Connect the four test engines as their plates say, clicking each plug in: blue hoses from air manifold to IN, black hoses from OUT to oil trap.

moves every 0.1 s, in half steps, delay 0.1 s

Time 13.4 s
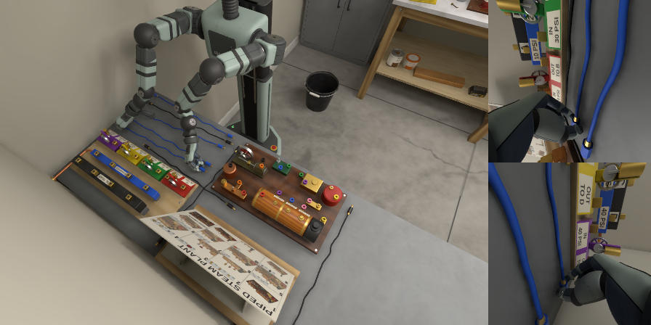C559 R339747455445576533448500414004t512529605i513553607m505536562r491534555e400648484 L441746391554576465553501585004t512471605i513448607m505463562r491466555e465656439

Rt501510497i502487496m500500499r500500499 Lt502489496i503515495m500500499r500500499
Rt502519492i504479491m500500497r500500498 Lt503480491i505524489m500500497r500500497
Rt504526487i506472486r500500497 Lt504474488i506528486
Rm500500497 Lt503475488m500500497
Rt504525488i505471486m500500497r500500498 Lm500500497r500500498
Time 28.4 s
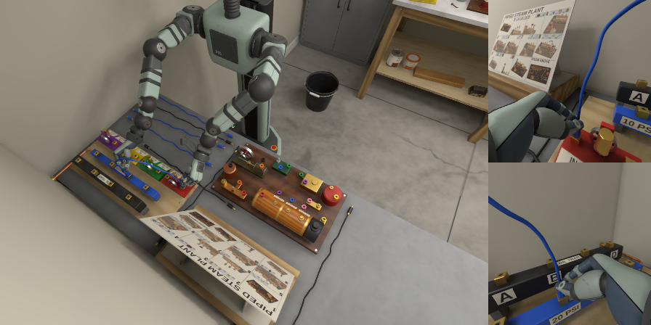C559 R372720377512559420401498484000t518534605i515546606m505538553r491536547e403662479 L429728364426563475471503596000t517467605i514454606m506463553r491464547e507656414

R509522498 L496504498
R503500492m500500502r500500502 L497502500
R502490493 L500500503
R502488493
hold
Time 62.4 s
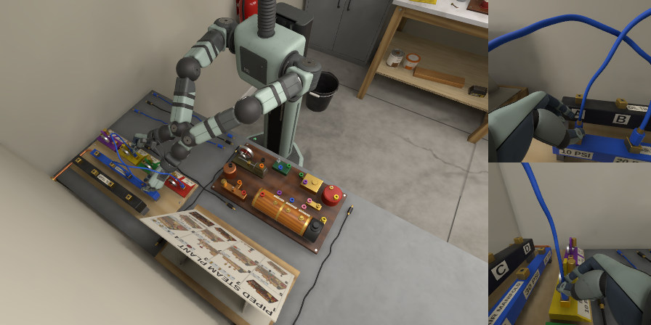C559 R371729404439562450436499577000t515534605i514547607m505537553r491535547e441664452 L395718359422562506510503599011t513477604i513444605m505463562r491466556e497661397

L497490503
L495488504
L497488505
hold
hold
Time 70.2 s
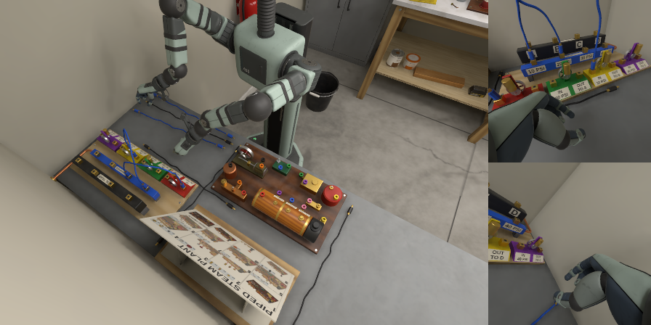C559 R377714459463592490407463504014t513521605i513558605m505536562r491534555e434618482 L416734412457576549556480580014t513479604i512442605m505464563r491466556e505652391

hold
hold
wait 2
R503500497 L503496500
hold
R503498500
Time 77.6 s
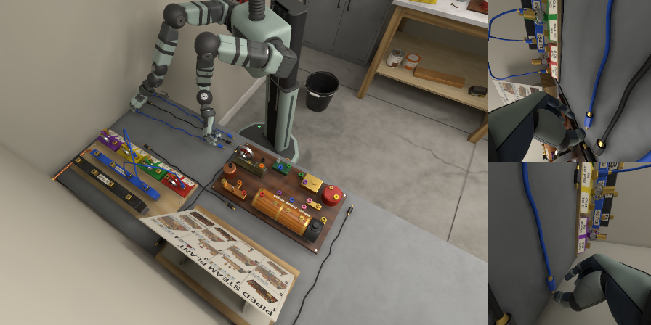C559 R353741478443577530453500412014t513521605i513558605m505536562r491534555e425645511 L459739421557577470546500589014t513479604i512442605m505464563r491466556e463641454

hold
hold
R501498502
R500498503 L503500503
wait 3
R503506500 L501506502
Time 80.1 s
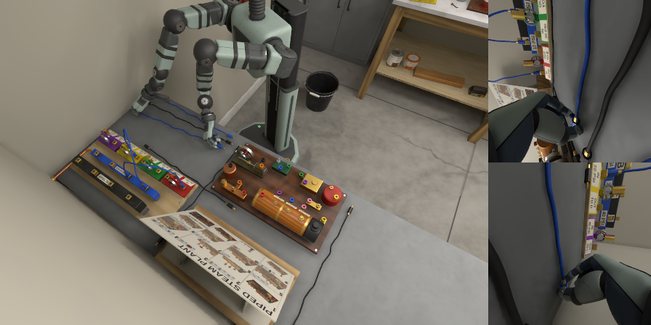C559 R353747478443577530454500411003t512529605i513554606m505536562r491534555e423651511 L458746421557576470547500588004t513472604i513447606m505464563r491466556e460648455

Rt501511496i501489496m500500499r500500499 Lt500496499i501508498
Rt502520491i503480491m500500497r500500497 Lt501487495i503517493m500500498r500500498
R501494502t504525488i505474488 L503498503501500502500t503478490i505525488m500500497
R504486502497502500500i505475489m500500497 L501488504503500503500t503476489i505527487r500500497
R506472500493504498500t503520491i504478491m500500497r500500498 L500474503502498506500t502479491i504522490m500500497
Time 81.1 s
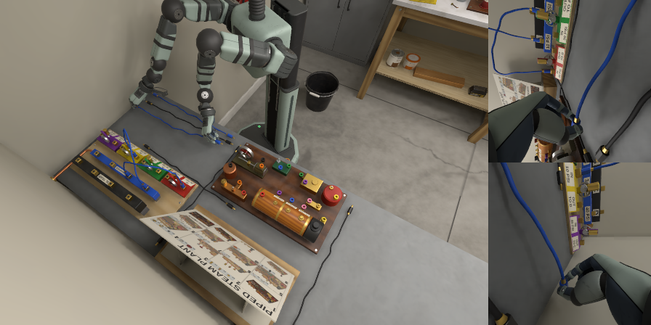C559 R355737479451584524446492416001t512531604i514552605m505537556r492534550e423641515 L457736421547585474544503590002t512472604i513450606m505464556r491466551e465637452

R505460522471518485500 L496466483508492528500
R505460522471518485500m500501498r500501498 L494466481508492530500i502511496m500500498r500499498
R507460523473518484500 L493466482506492532500
R511460522473518484500 L493466485508492530500
R511458522471518485500 L487466488508492530500m500499499r500499499
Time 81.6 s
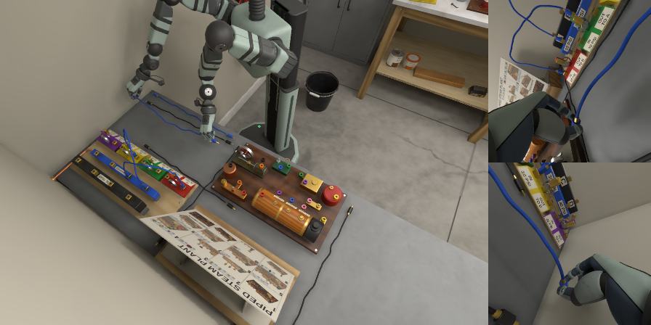C559 R356726484466594508431481430002t512531604i514552605m505538553r491535547e421631528 L454727416523596483536507593002t513472604i513450606m505464554r491466548e476625443

R511458519471518485500 L479466491506492529500
R513456521471518485500 L472464498506492529500e534482476
R514454520473518484500 L467464502508492530500
R516452518471518485500 L466464500506492532500
R516452518471518485500 L467464502506492532500
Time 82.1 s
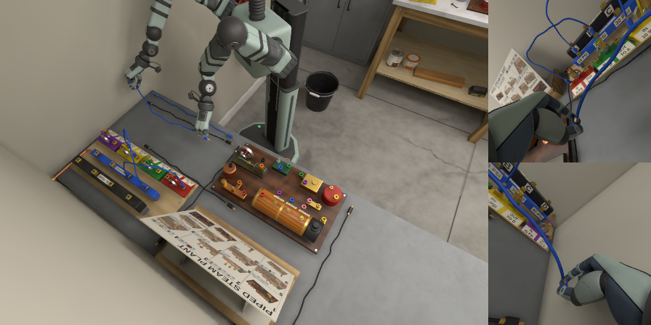C559 R360715489479597487418475449002t512531604i514552605m505538553r491535547e422622542 L446718415497600491526509596003t513471604i513450606m505463553r491465547e486618436

R517452517473518484500 L464464504508494530500
R517450517473518484500 L463464506508494530500
R517450514473518487500 L461464510506492529500
R516450510473518487500 L459466514508492530500
R518448508473518484500 L457466518508492530500
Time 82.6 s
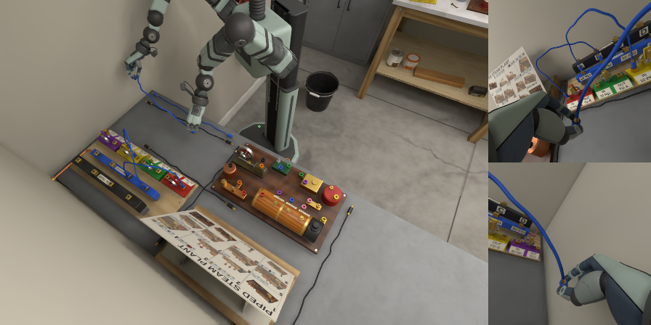C559 R364701492488593464407476471002t512531604i514552605m505538553r491535547e426616557 L434708417470595497517508598003t513471604i513450606m505463553r491465547e492615434

R520448504473518484500 L456466519508492530500
R521446503471518485500 L454466521508492530500
R520446504473518487500 L454466521506492529500
R518452503475516487500 L459470520505494527500
R515460503480514489500 L467474517504496523500
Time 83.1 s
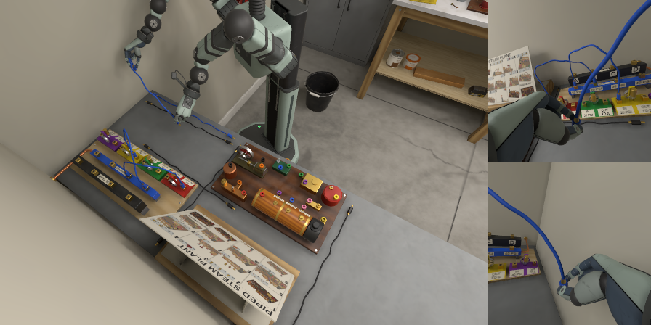C559 R369687492492582443401485492002t512531604i514552605m505538553r491535547e431612568 L421699423445584500508505600003t513471604i513450606m505463553r491465547e492614436

R513472502485510492500 L478482511504496517500
R508480501490506495500 L487488506503496510500
L494494502
R504496499 L500498500500500503500
Lt503488496r500499499
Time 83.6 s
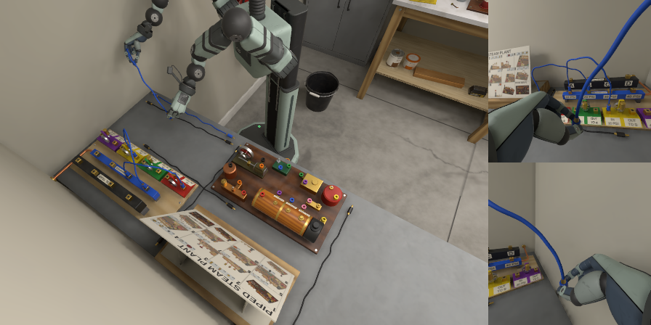C559 R371682492493576436400490500002t512531604i514552605m505538553r491535547e435611572 L415695425436577501505503600003t513471604i513450606m505463553r491465547e490614439

hold
hold
hold
hold
L504498499
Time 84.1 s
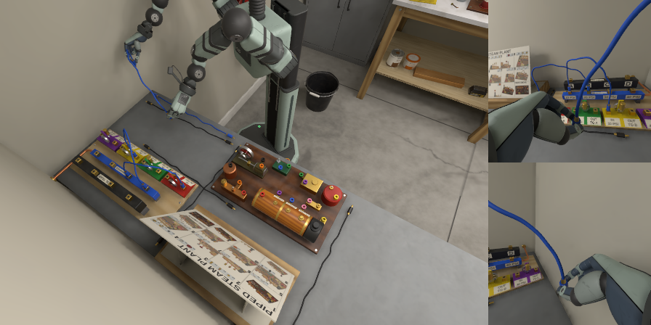C559 R371682492493576436400490500002t512531604i514552605m505538553r491535547e435611572 L415696425436577501505503600003t514471604i513450606m505463553r491464547e490614438

hold
Rt503511496r500501500
hold
hold
hold
hold
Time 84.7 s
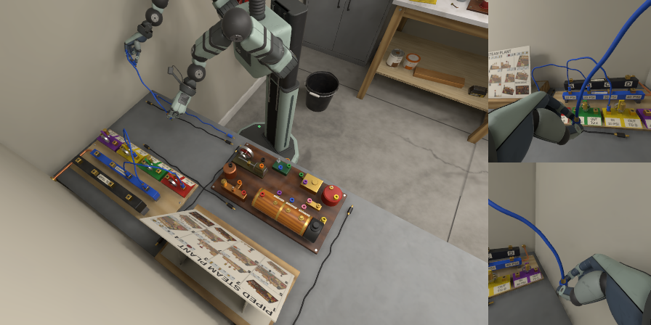C559 R371682492493576436400490500002t514531604i514552605m505538553r491536547e435611572 L416695425436577501505503600003t514471604i513450606m505463553r491464547e491614438

hold
B501501503
B505505514
B511512532
L503502492502500499500t501488496 B516519548
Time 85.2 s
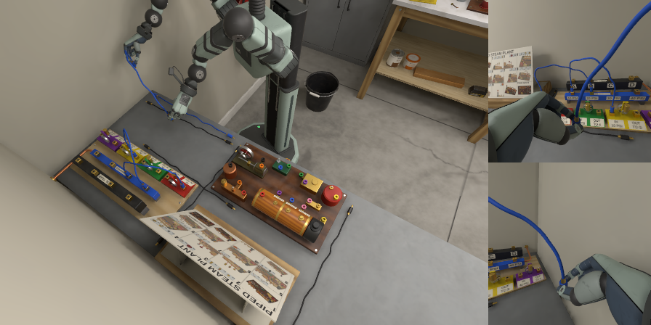C559 R371682488495576435401490497002t514531604i514552605m505538553r491536547e433611570 L418695421436577499502504600003t514471604i513450606m505463553r491464547e492614437

B519523559
B521525564
L504498502 B520524561
B517520551
B512514536
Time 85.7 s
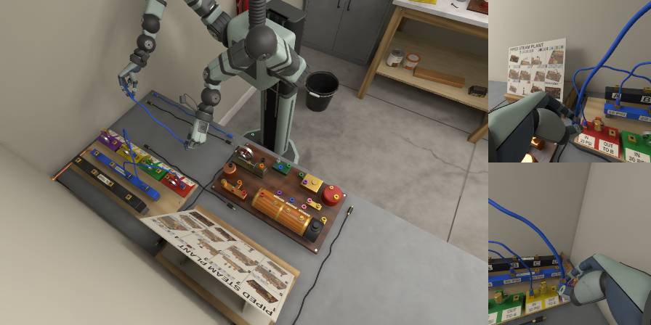C559 R380682438509577437404490475002t514531604i514552605m505538553r491536547e423610535 L440696384438577486480502598003t514471604i513450606m505463553r491464547e508614417

B506506519
Rt500511497
hold
hold
hold
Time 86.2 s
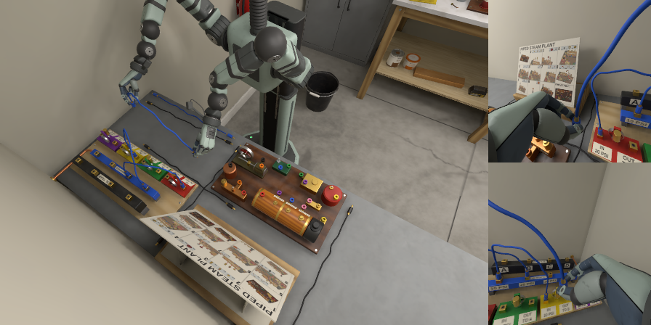C559 R384682430512576436405490471002t513530605i514552605m505538553r491536547e422610525 L446695379439577482476503597003t514471604i513450606m505463553r491464547e514614413

hold
hold
hold
hold
Lt500489496
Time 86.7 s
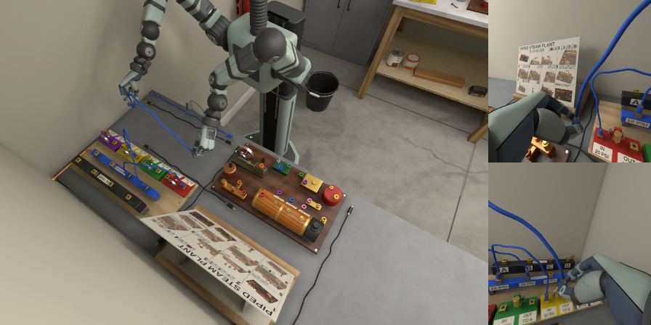C559 R384682429512576437405490470002t513530605i514552605m505538553r491536547e421611524 L446696378439577482475503597003t514471604i513450606m505463553r491464547e514614412

hold
hold
hold
R498490494 L497500503
R490482485499502498500 L488502505500500503500
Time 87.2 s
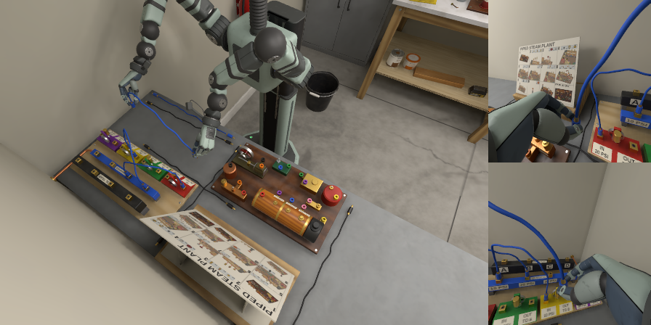C559 R384682429512576437405490471002t513530605i514552605m505538553r491536547e421611524 L446696378439577482475503597003t513471604i513450606m505463553r491464547e514614412

R480468470497502497500 L475504508
R472458458497502497500 L465506511500498506500
R462448446495504497500 L454508513500498506500
R454446440493506495500t502512496 L446508514499498508500
R452452435493504495500 L438510516499498508500
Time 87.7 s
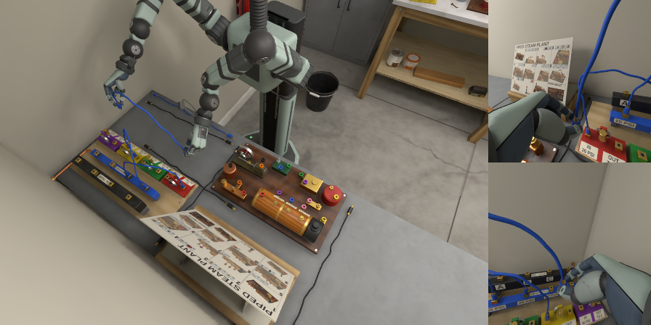C559 R375671418512574434404492473002t513530605i514552605m505538553r491536547e421611518 L436697380436575482474502597003t513471604i513450606m505463553r491464547e507617415

R450464432492506494500 L430510520499498508500
R448478426492506494500 L417512523499496511500
R445490426492506494500t502513496i501487496 L411514526499496511500
R449504431492506494500 L416516522498498510500t502487496i502513495e440556522
R455516438492506494500t502515494i502485494 L425516520499498508500e451562508
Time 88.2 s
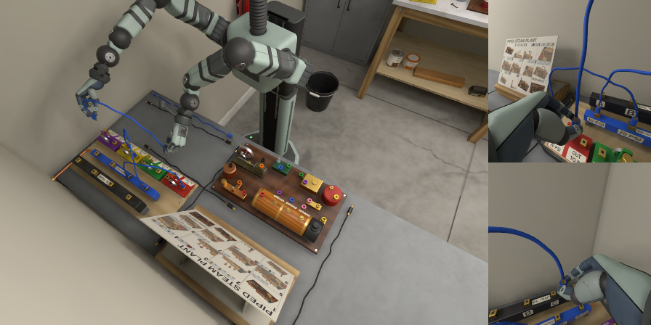C559 R360665399514569429402497479002t513531605i513552605m505538553r491536547e417619501 L414701386430569479472500596003t513471604i513450606m505463553r491464547e491626422

R468532454495506497500t503518493i503482493 L444518511499498508500t502488496i502511496e462562496
R481550469496504498500t502511496i502488496 L463520503t501487496i502512496e474554491
R491566484 L479522494498500504500t501488496i502511496e482542492
R498580494497502500500i502489496 L491524489500500503500e488538486
R502586499 L494524487t501489496i502512496e493536482
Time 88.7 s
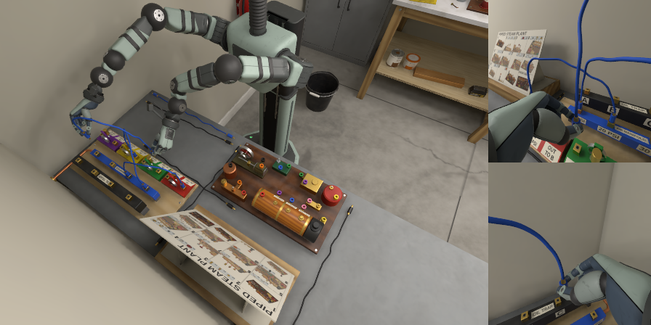C559 R352679389513566426402500482002t513530605i513552605m505538553r491536547e412632488 L402707387427565478471499596003t513471604i513450606m505463553r491464547e482640422

R502588499 L495524485500500503500e493534485
R502586499 L497526487
R503582500499500498500 L495526488
R503566500 L496522493
R503550500 L500520494
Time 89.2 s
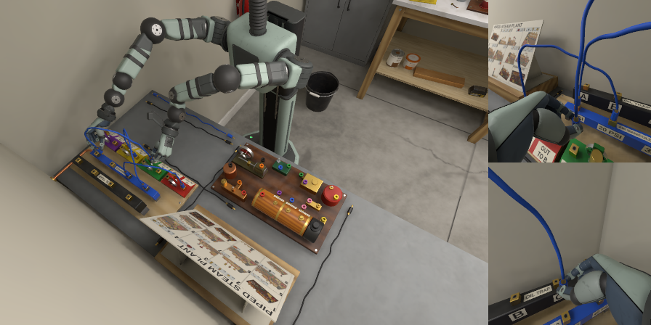C559 R352702389514565425402501482002t513530605i513552605m505538553r491536547e408643485 L399714384427564478470499596002t513471604i513450606m505463553r491464547e480648419

R504532502 L503516497
R504516502 L504510499
R504506502
L504500502
hold
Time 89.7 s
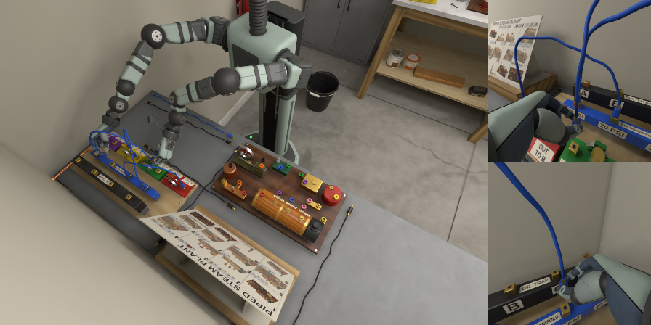C559 R352709389514565425402500482002t513530605i513552605m505538553r491536547e407649484 L399717383426564478471499596002t513471604i513450606m505463553r491464547e480650419

hold
L503498500
hold
R506498500
R507496499
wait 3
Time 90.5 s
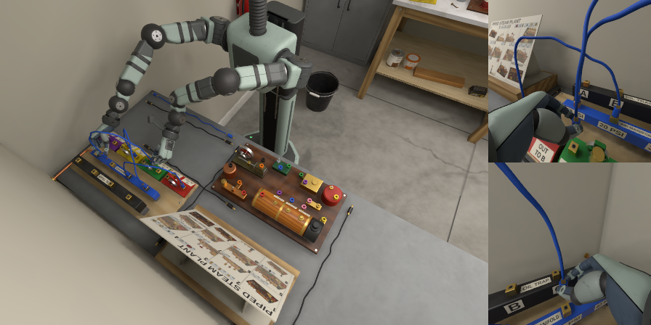C559 R352709388514565425402500482002t513530605i513552605m505538553r491536547e407648484 L399717383426564478471499596002t513471604i513450606m505463553r491464547e479651419

R503524500 L504522502497500497500e492530497
R501546502 L503544503493500492500e488556495
R501546502 L501546502493500492500e489554499
R503524500 L503528500496500495500e493538498
R506508500 L504514502497500497500
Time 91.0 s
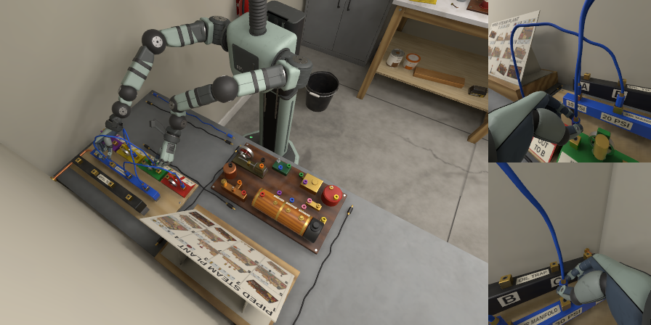C559 R352717388514565425402501483002t513530605i513552605m505538553r491536547e406653482 L399725383429567476471504595002t513471604i513450606m505463553r491464547e478658419

R507500502
hold
Rt500512496 L504498499
hold
hold
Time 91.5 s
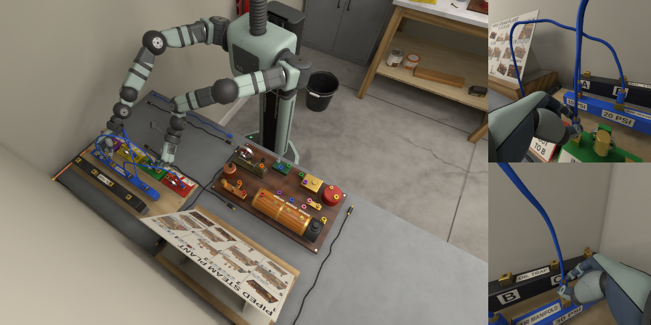C559 R352717388514565425402500482002t513531605i513552605m505538553r491536547e406654482 L399726383430567475471505595002t513471604i513450606m505463553r491464547e478661419

hold
R504498502
R504502502 L506502500
R504508502 L504508499
R503512500 L503514500
R503508500 L503510500
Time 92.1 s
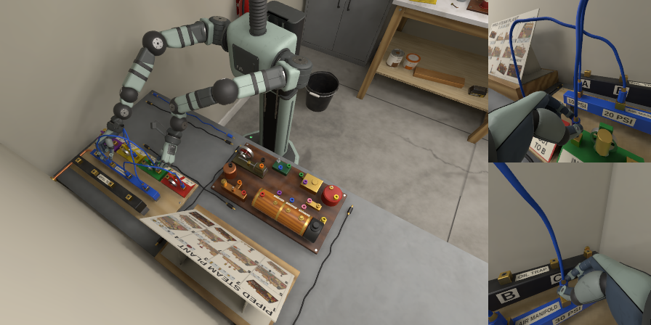C559 R352719389514565425402501482002t512531604i513552605m505538553r491536547e406655482 L399727383430567475470505595002t513471604i513450606m505463553r491464547e477661419

L504504502
Rt502514495i502486496 Lt500487496i502515495
Rt502517493i502484494 Lt500485494i503517493
Rt502519492i503481493 Lt500482493i503520492
Rt502521491i504479491 Lt500480492i503522490
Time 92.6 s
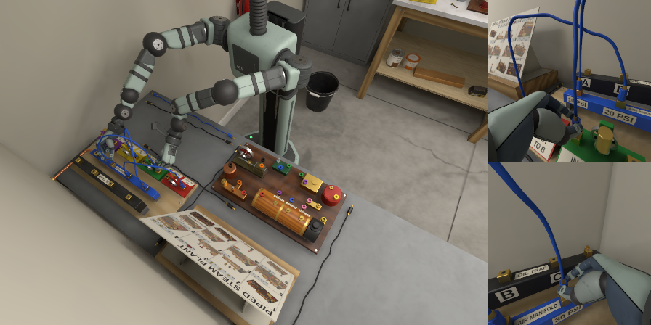C559 R352719389514564425402500482001t513531604i513552605m505538553r491536547e406656482 L399729383430567475470505595002t514471604i514450606m505463553r491464547e477662419

Rt503523490i505477490 Lt501478490i502524488
Rt503524489i505476489 Lt502477490i502525488
hold
hold
R506510500 L503506500
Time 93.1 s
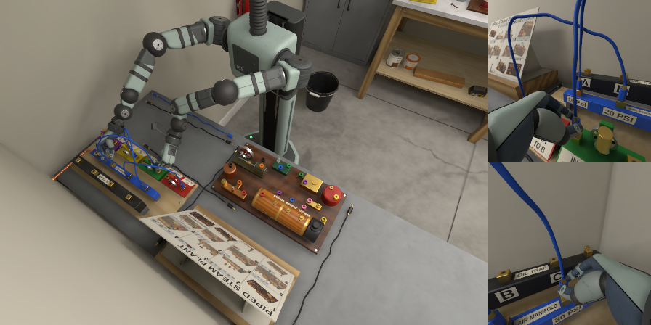C559 R352719388514565425402500482001t513531604i513552605m505538553r491536547e406656482 L399729383430567475470505595002t514470604i513450606m505463553r491464547e477662419

R506518500 L501512502
R504522499 L501516502
R503524500 L498516501
R504514502 L498510501
R504502502 L503504503t499477490
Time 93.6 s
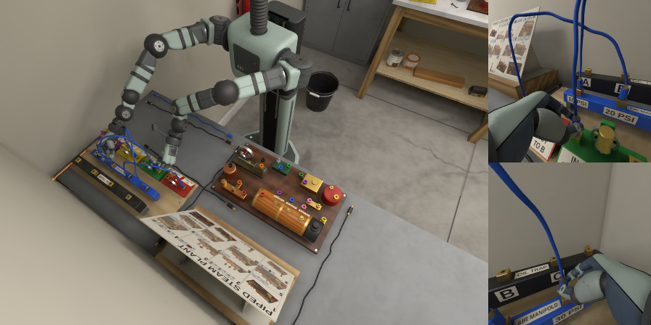C559 R352721388513564424402499483000t514532604i513552605m505538553r491536547e406658481 L399729383430566474470505595001t516470604i513450606m505463553r491464547e477664419

R504500502 L504502505
hold
hold
R504500502t500512496i502487496 L504506505
R503498500t501500500i500499500 L502510506
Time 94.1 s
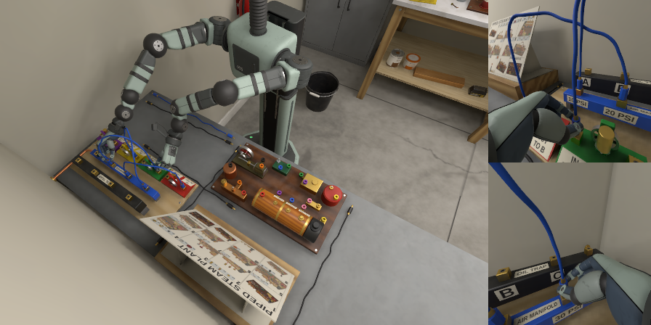C559 R352721388513564425402500483001t513531604i513552605m505538553r491536547e406657481 L399729383430567475470505595001t515470604i513450606m505463553r491464547e477663419

R500490497t500499500i500501500 L501512504t498477490i505525488
R502482496 L501514504
R502478496t501500500i500500499 L501510504
R504480499t501500500i500501500 L504502505
Rt501495500i500504500m500500501r500499501
